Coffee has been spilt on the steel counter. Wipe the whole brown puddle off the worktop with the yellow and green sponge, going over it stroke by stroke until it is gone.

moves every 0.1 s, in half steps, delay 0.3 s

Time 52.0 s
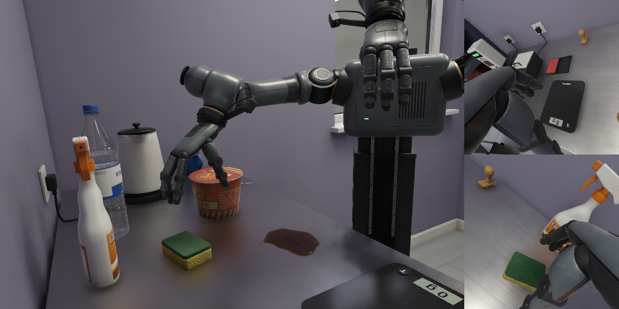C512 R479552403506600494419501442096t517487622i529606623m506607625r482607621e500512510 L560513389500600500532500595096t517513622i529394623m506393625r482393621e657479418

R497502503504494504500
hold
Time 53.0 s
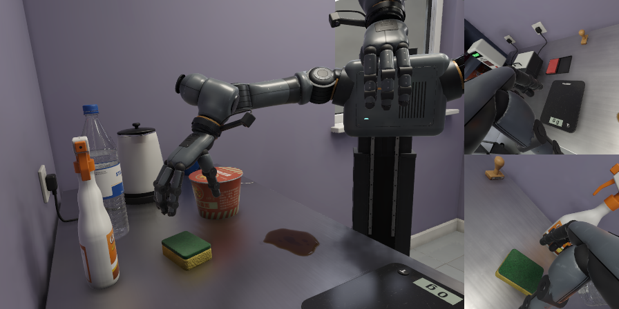C512 R475557401501600500425501434096t517490623i529604624m506606625r482603621e501513508 L560512389500600500532500595096t517513622i529394623m506393625r482393621e657479418

R497554497i500500499m500495500r500495500
R499544501499500501500t500503500i500499498m500495500r500495500
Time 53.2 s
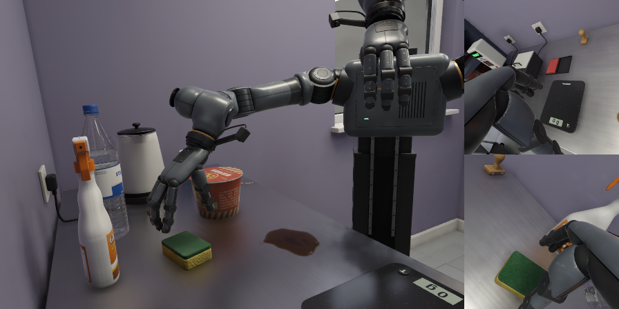C512 R472564397501600501425501434093t517491623i528600625m506603625r483601621e502516503 L560513389500600500532500595096t517513622i529394623m506393625r482393621e657479418

R501536501t500506500
R501530501t500499499i500497499r500497500
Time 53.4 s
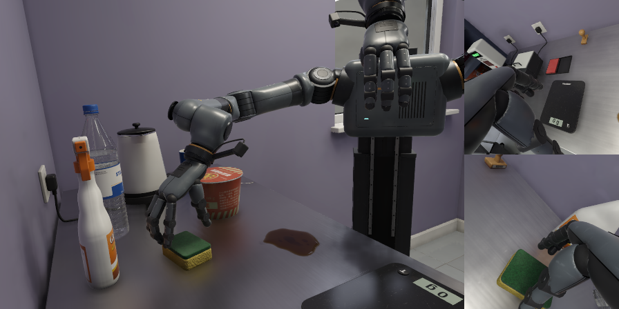C512 R471571396501600501425501434085t517495624i528595626m506597625r483598621e503519501 L560513389500600500532500595096t517513622i529394623m506393625r482393621e657479418

R500516500t500498500i500499500
R500504500t500506501i500494501m500497500
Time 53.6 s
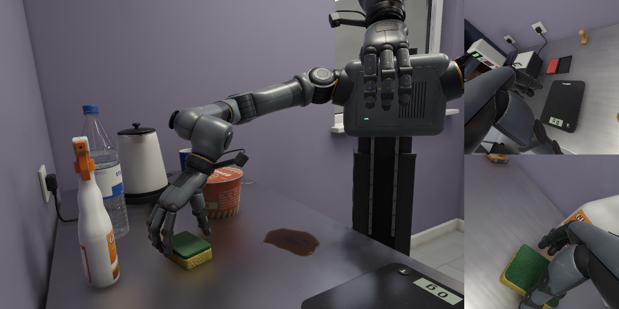C512 R471575396500600500425500434081t517498625i528595625m506595625r483595621e504521501 L560512389500600500532500595096t517513622i529394623m506393625r482393621e657479418

Rt500502500i500499500m500499500
Rt500505500i500496500m500499500r501494500
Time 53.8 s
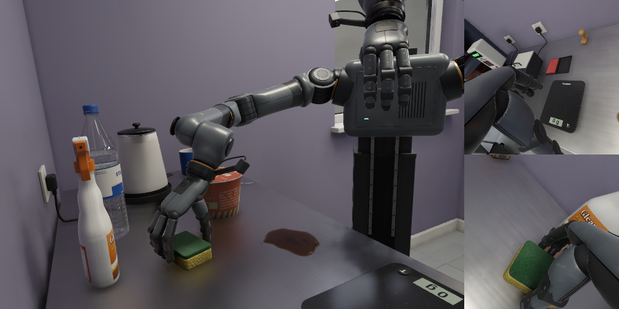C512 R471579396500600500425500434078t517499624i528594625m506593625r483593621e504522501 L560513389500600500532500595096t517513622i529394623m506393625r482393621e657479418

Rt500494498i500500499m500498500r500498500
Rt500501499i499495500m500492500r501493500
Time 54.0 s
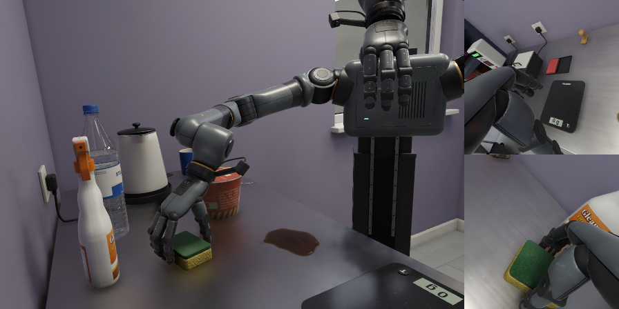C512 R471579396500600500425500434075t517500625i528591625m506592625r483593621e504522501 L560513389500600500532500595096t517513622i529394623m506393625r482393621e657479418

Rt500507499i499490500m500488500r501490500
Rt500511500i499487500m500488500r501488500
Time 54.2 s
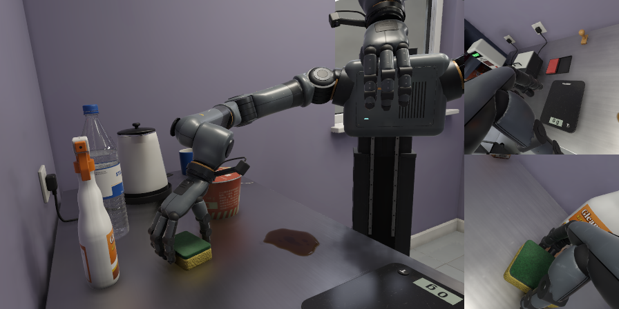C512 R471579396500600500425500434073t517502625i528590625m506591625r484590621e504522501 L560512389500600500532500595096t517513622i529394623m506393625r482393621e657479418

Rt500511500i499494500m500495500r500495500
Rt500511500i500495500m500496500r500496500
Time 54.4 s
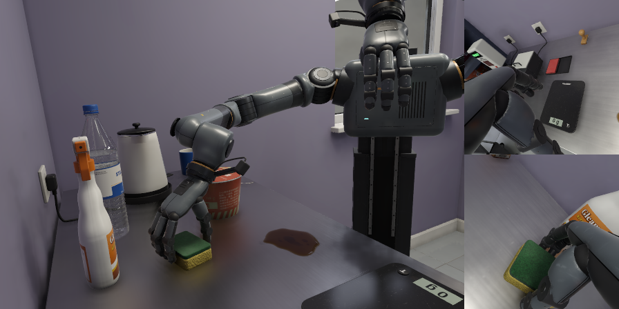C512 R471579396500600500425500434071t517500624i527588625m506587625r484588621e504522501 L560513389500600500532500595096t517513622i529394623m506393625r482393621e657479418

Rt500506500r500495500
Rt500512499i499492499m500495499r501494500
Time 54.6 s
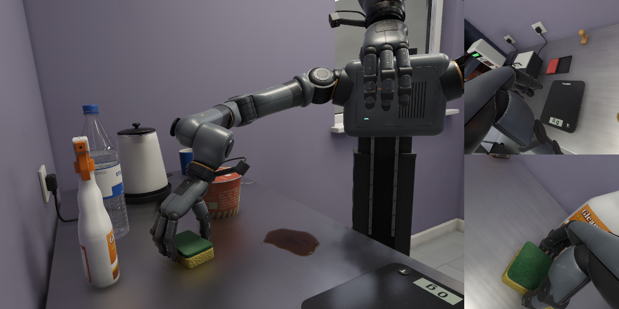C512 R471579396500600500425500434058t517506624i527580625m506580625r484580621e504522501 L560513389500600500532500595096t517513622i529394623m506393625r482393621e657479418

Rt501520498i499487498m500492498r501494500
Rt501521497i499487498r500495500
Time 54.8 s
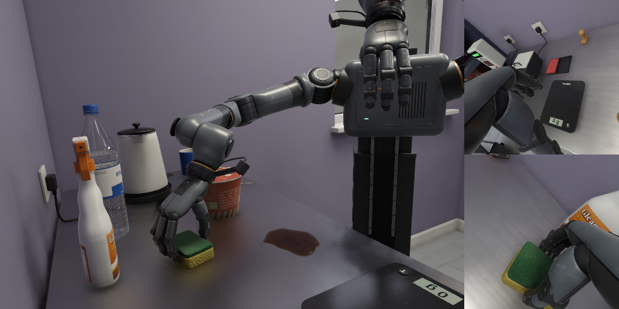C512 R471579396500600500425500434054t517509624i527580625m506580625r485579621e504522501 L560513389500600500532500595096t517513622i529394623m506393625r482393621e657479418

Rt501520497i499488498m500492499r501494500
Rt500514498m500493500r501492499
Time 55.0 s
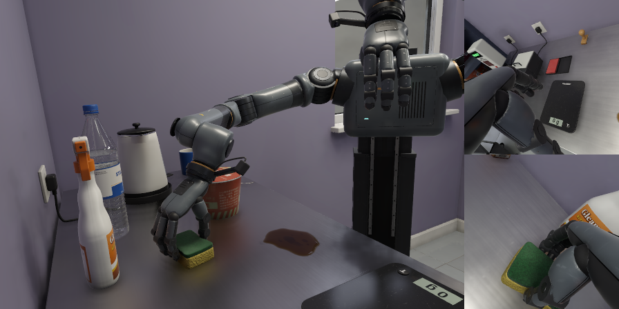C512 R471579396500600500425500434050t517511624i526577625m506577624r485576621e504522501 L560513389500600500532500595096t517513622i529394623m506393625r482393621e657479418

Rt500508499i499493499r501492499
Rt500505500i500495500r501492499
